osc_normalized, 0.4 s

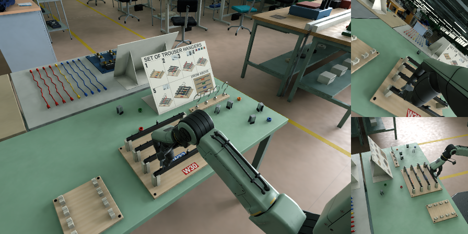R 419 313 126, 0 0 -100, 84 55 0, 5, tips 20 38 149, 22 70 150, 8 54 76, -14 52 68. Base. Camera -66 297 709, 77 -3 -63, -2 -100 2

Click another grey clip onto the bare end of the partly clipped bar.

[-0.007, 0.005, -0.216, 0.000, -0.001, -0.014, 1.00, 0.000, 0.000, 0.000, 0.000, 0.000, 0.000, 0.000, 0.000, 0.000, 0.000, 0.000, 0.000, 0.000, 0.000, 0.000]
